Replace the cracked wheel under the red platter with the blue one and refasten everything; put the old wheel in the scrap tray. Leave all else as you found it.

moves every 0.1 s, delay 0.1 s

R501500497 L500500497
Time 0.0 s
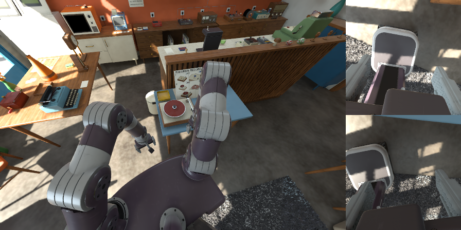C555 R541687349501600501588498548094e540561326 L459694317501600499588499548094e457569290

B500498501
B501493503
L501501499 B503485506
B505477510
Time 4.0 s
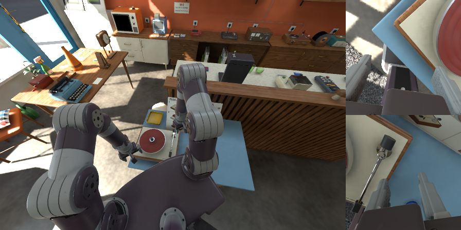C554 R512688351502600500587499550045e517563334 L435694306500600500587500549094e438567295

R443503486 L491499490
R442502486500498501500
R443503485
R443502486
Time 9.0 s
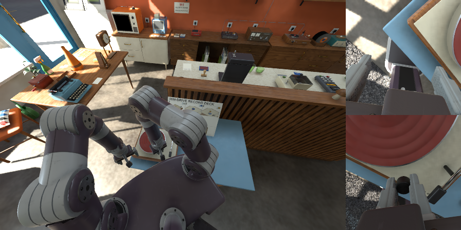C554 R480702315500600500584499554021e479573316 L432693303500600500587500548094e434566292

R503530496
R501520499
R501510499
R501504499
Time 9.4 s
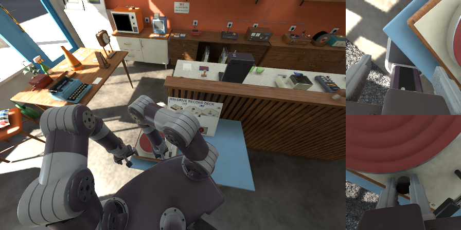C554 R481713313500600500584500554021e474586318 L432693303500600500587500548094e434566292

hold
R500500499500500500523
hold
hold
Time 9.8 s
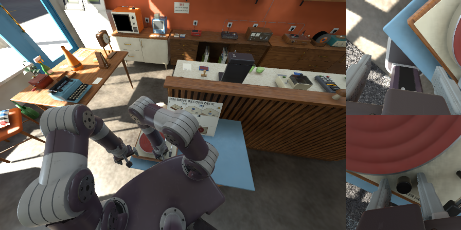C554 R481714314500600500584500554044e474587318 L432693303500600500587500548094e434566292

hold
hold
R501499499
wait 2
R500491500
R501481500500501500500
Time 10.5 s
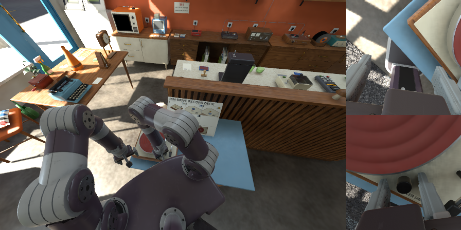C554 R481713313500600500584500554044e474587318 L432693303500600500587500548094e434566292

R503470502500504500500
R506464505500510500540 L502499500500500500466
R512470514500524500540 L505499504
R518480523500538500540 L509499510
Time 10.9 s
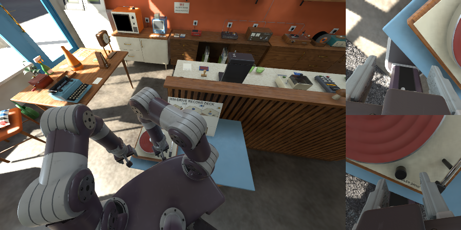C554 R483701316500600500590500544065e479575317 L432693303500600500587500549064e434566292

R523487529500547500514 L517499521
R526489532500552499500 L525498532
R529489532500555499500 L531497538
R530489528500556499500e532490520 L534497541
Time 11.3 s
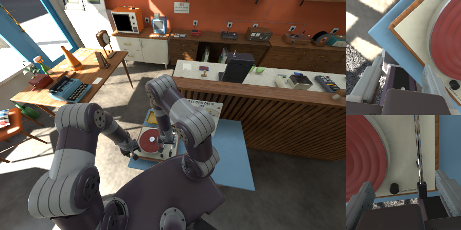C554 R492695328500600499597500476094e492569325 L440692313500600499587500549060e440567295

R533489522501556499500e534490516 L536497543
R536489517501556499500e536490511 L535497543
R539489512501556499500e538491508 L533498539
R540489508500555500500e536490513 L529497535e511507505
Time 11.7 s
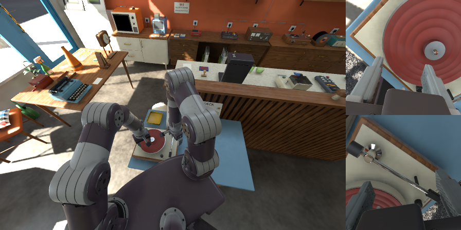C554 R507692337500600500549500413094e507565331 L454693331499600499587501549060e450572300

R539491505500552500500e535492511 L521498525e511513504
R535492504500547499500e532493505 L513499516e507509502
R526493504500535499500e524495499 L505499507e503504502
R515495502501522499500 L501498501
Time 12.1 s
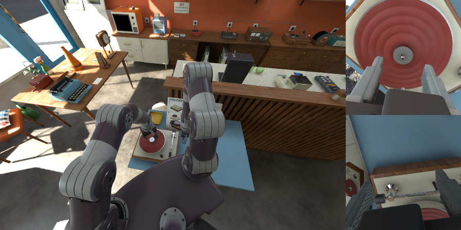C554 R523688339500600500480499402094e522562334 L462693341500600499587501548060e455577302

R507498500500511500500 L499500498501500500500
hold
L500499499
hold
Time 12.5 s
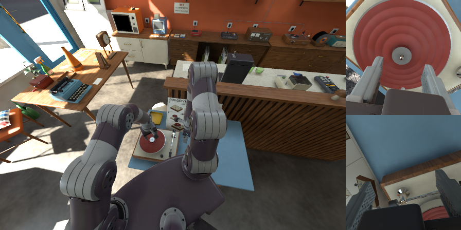C554 R526688340500600500466500406094e526561334 L462693341500600500587500549060e456577302

R500499499501500500500
hold
hold
hold
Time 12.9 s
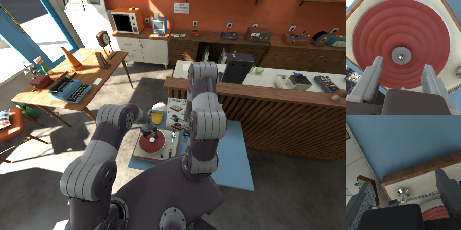C554 R526688340500600500467500406094e526561334 L462693341500600500587500548060e456577302

R499499499
L499499499
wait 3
L499504498
L499510497
L499518496
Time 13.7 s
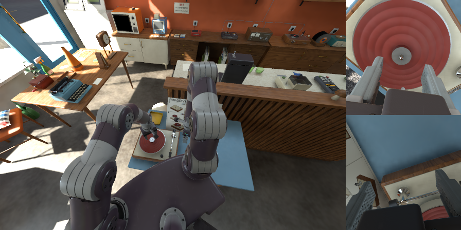C554 R526688340500600500467500406094e526561334 L462694341500600500587500548060e456578302

L499523496
L499523497
L500518498
L500512499
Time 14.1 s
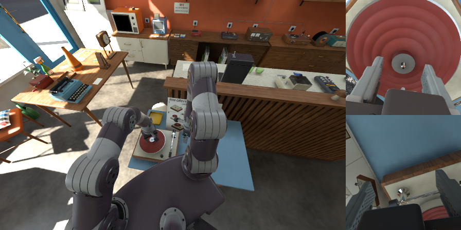C554 R526688340500600500467500406094e526561334 L462703340500600500587501548060e456585305

L500508498
L499505499
L499503499
hold
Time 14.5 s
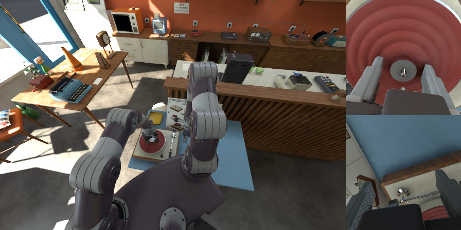C554 R526688340500600500467500406094e526561334 L462707340500600500587501548060e456588306

hold
L500499499500500500460
L500499499500500500460
L500499499500500500460
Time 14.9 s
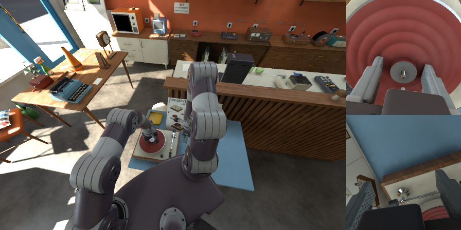C554 R526688340500600500467500406094e526561334 L462707340500600500587500548052e456589306

L500499498500500500490
L500499498500500500490
L500499498500500500490
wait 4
L499496499
L499492498
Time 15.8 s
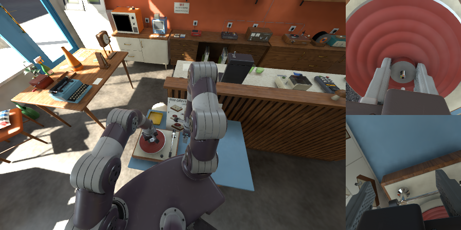C554 R526688340500600500467500406094e526561334 L462707340499600500587501549038e456589306

L500483498
L500476498
L499466498
L499463498
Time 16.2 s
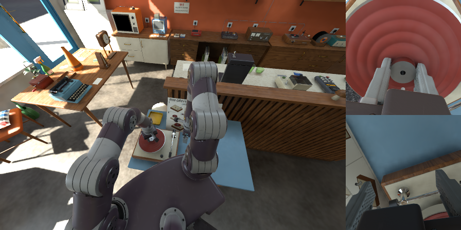C554 R526688340500600500467500406094e526561333 L462701339500600500587501549038e456584304

L496466497
L490473495
L481483492
L472491488
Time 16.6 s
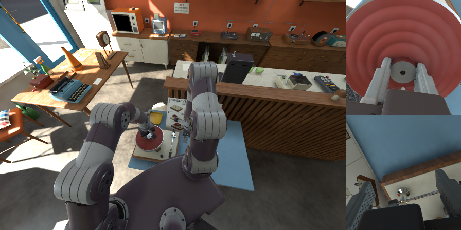C554 R526688340500600500467500406094e526561334 L459688339500600500588500548038e454574300

L462496484
L456497482
L454497480
L453497479
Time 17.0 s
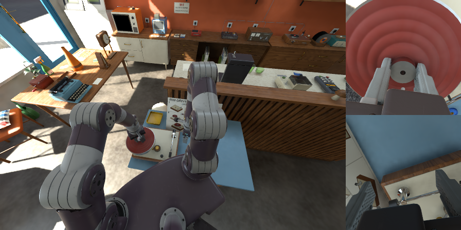C554 R526688340500600500467500406094e526561334 L443687332500600500588500548038e445570297

L453497480
L455498480
L460498483
L467498486
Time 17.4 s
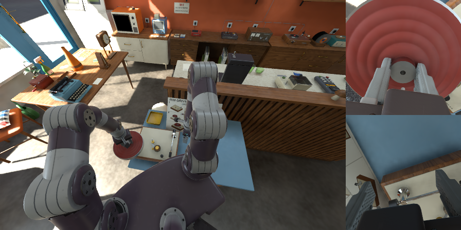C554 R526688340500600500467500406094e526561334 L424687325500600500588500548038e433567294

L477498490
L486497493
L494497496
hold
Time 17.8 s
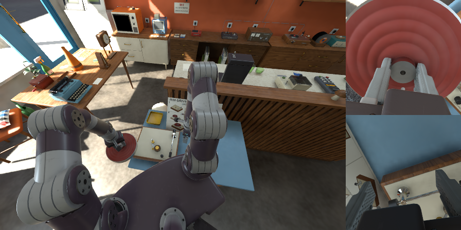C554 R526688340500600500467500406094e526561334 L415687321500600500587500548038e426567292

hold
hold
hold
R493500497500499500460
R485502494500498500460
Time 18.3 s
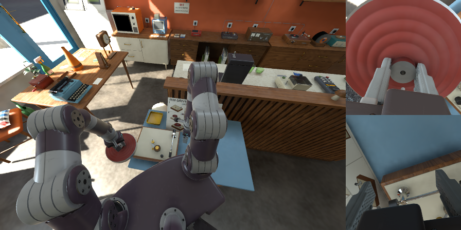C554 R526688340500600500467500406089e526561334 L415687321500600500587500549038e425567292

R470505491500495500469
R457508488500493500500
R447510485500492500500 L499498499
R443511484500492500500
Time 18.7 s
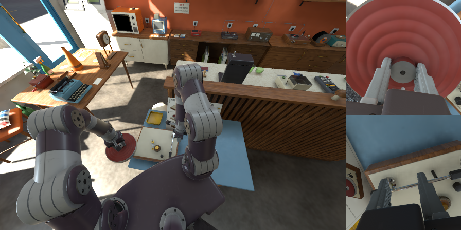C554 R511691337501600500474500403043e514563334 L415687321500600500587500549038e425567292

R441511484500491501500
R441511484500490501500
R445510485500491501500
R452509487500493501500
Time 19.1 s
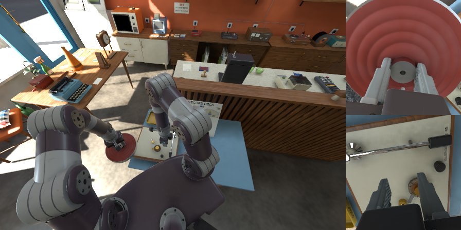C554 R486696331501600500487500401043e492568327 L415687321500600500587500549038e426567292

R465506491500495501500
R477503495500496501500
R489500499
hold
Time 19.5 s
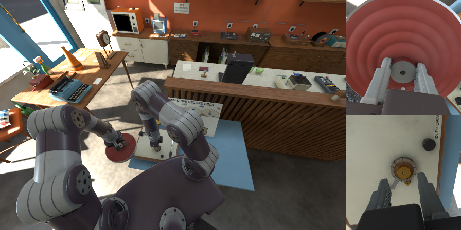C554 R473699327500600500494500400043e480572322 L415687321500600500587500548038e426567292

hold
hold
R499505499
R499513499
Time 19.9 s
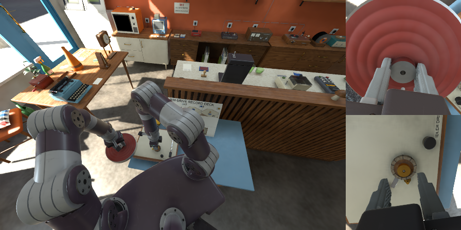C554 R472699328500600500494500400043e480573321 L415687321500600500587500549038e426567292

R500521499
R500524499
R501519499
R501512499
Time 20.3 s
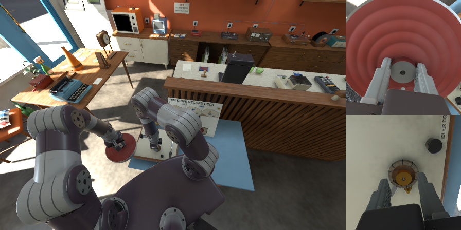C554 R472708327501600500494500400043e478581322 L415687321500600500587500549038e426567292

R501506499
R501503499
R501501499
hold
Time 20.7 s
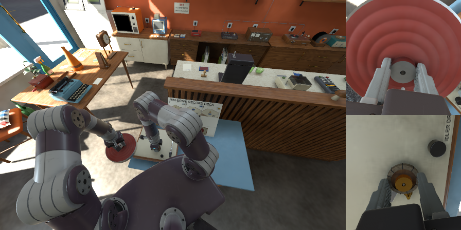C554 R472711328500600500494500400043e479585322 L415687321500600500587500549038e426567292

hold
hold
R500499500500500500474
hold
hold
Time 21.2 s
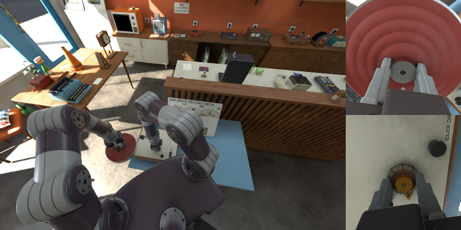C554 R472711327500600500494500400024e479585321 L415687321500600500587500549038e426567292

hold
hold
R501499500501500501490
hold
hold
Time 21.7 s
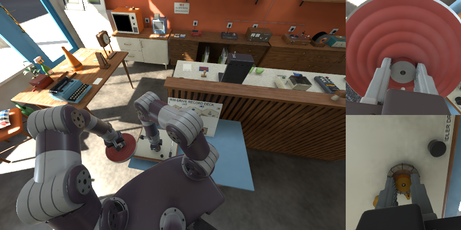C554 R472711328500600500494500400024e479585321 L415687321500600500587500549038e426567292

R501499500500483500500
R501499500500464500500
R501499500500450501500
R501499500500443501500
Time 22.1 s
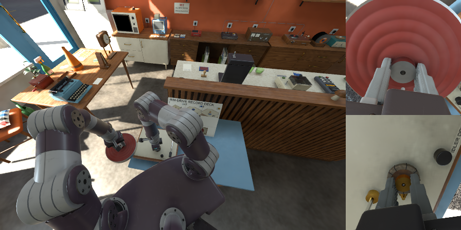C554 R472711328500600500528500404023e479585322 L415687321500600500587500549038e426567292

R501499501500439500500
R500499501500438500500
R500499501500438500504e499500502
R500499502500439500500e499500502
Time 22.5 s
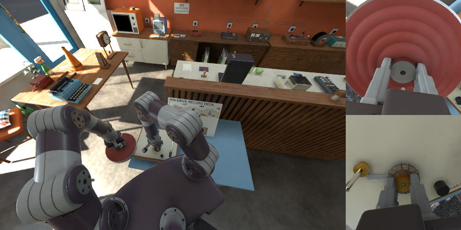C554 R472711328500600500592500460023e479585322 L415687322500600500587500549038e426567292

R500499502500439501500e500500501
R499499502500438501500e501500500
R499499502501438501500e500500500
R499499502501439501500e500500499
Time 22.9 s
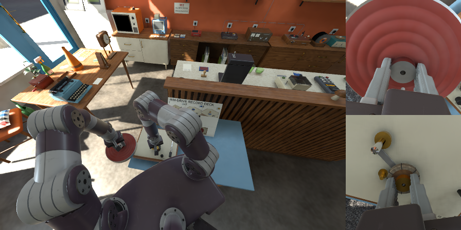C554 R472711328500600499588500547023e478585322 L415687322500600500587500549038e426567292

R498499501501439501500e499500500
R498499501501438501500e499500500
R498499501500438501500e500500500
R498499501500438501500e500500500
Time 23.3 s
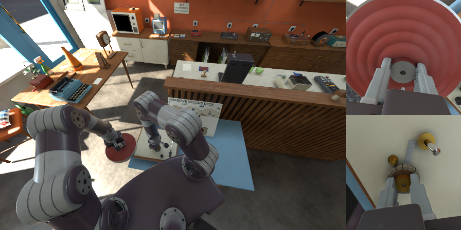C554 R472711328500600499519500598023e478584322 L415687321500600500587500549038e425567292

R498499500500438501500
R498499500500438501500
R498499500500439501500
R498499500500438501500
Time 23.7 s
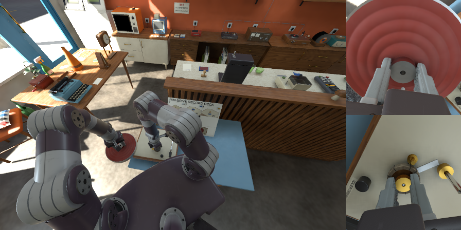C554 R472711327501600499435501576023e478585322 L415687321500600500587500549038e425567292

R498499499500438501500
R499499499500440501500
R499499499500446501500
R499499499500455501500
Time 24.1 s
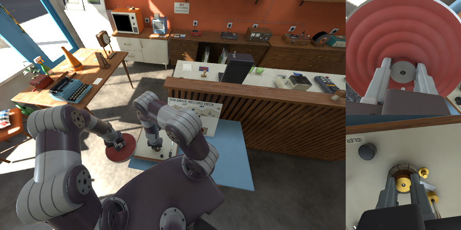C554 R472711327501600500400501499023e478584321 L415687321500600500587500549038e425567292

R499499499500473501500
hold
hold
R499499499500500500511
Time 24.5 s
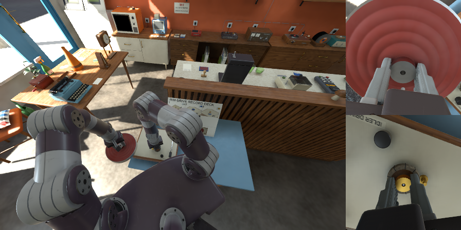C554 R472711327500600500406500467023e478584321 L415687321500600500587500549038e425567292

hold
hold
hold
R502499499500503501500
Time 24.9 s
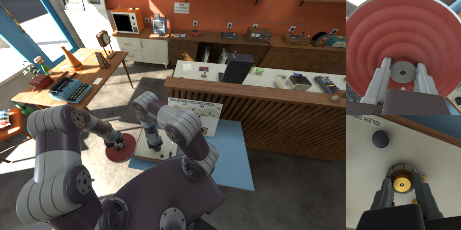C554 R472711327501600500406501466034e478584321 L415687321500600500587500549038e426567292

R501499499500517501500
R501499499500534500500
R501499499500549500500
R501500499500557500500
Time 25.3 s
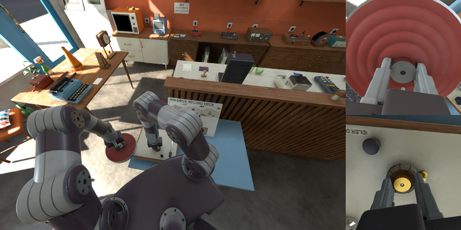C554 R472711328500600500400500500034e478584321 L415687321500600500587500549038e426567292

R501499499500560500500
R501499499500560500500
R502499499500560500500
R502500499500560500500
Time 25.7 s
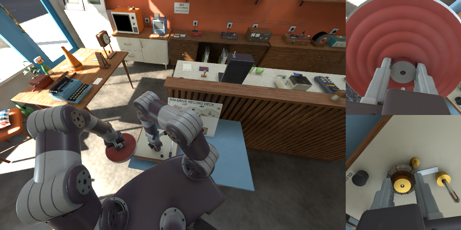C554 R472711327500600500437500577034e479584321 L415687321500600500587500549038e426567292

R501499499500561500500
R501499499500560500500
R501499499500560500500
R501499499500561500500
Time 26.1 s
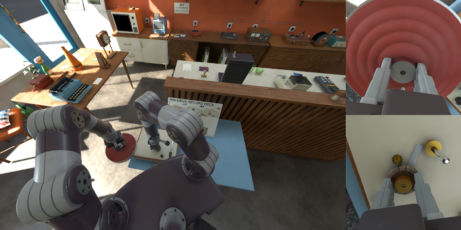C554 R472711327500600500522500598034e479584321 L415687321500600500587500549038e426567292

R501499499500560500500
R501500499500560499500
R501500499500560500500
R501499499500560500500
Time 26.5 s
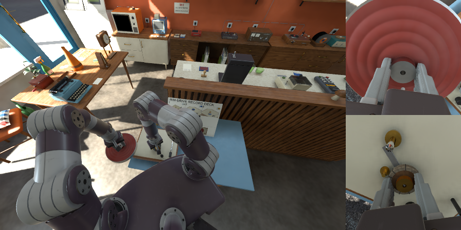C554 R472711328500600500590500544034e479584321 L415687321500600500587500549038e426567292

R501499499501560500500
R502500498500560500500
R501499499500560500500
R501499500500560500500
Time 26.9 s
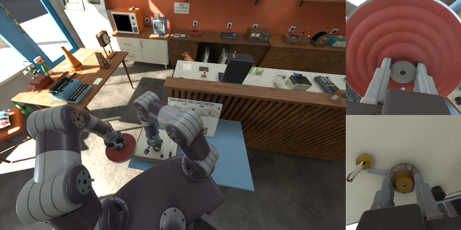C554 R472711328500600500591500458034e479584321 L415687321500600500587500549038e426567292

R501499499501560500500
R501499499501559500500
R501499499500553500500
R501499499500543500500
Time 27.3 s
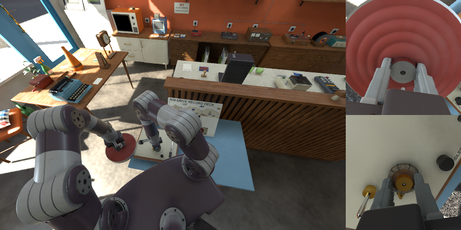C554 R472711328500600500525500403034e478584322 L415687321500600500587500549038e426567292

R501499499500525500500e497500502
R501499499501509500482
hold
R501500499
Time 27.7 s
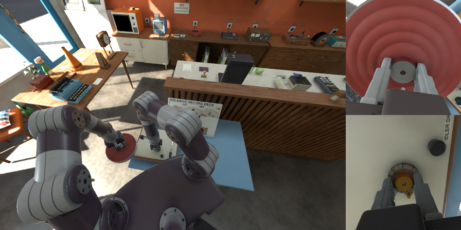C554 R472711327501600500493500400024e478585322 L415688321500600500587500549038e426567292

hold
R500500500500496501500
R500500500500482501500
R500500500500465500500
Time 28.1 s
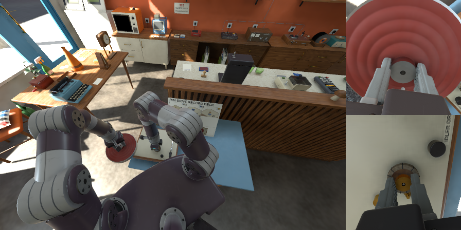C554 R472711328500600500498500400024e479585322 L415688321500600500587500548038e425568292

R500500500500451500500
R500500500500443500500
R500500500500439500500
R500500500500439500500
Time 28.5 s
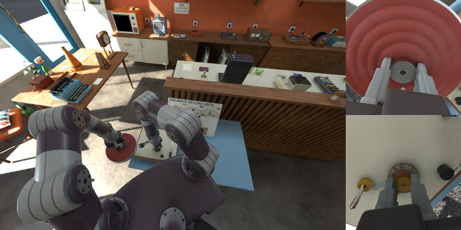C554 R472711327500600500565500424024e478585322 L415688321500600500587500549038e425568292

R500500500500438500500
R500500500500438500500
R500499500500439500500
R500499500500438500500
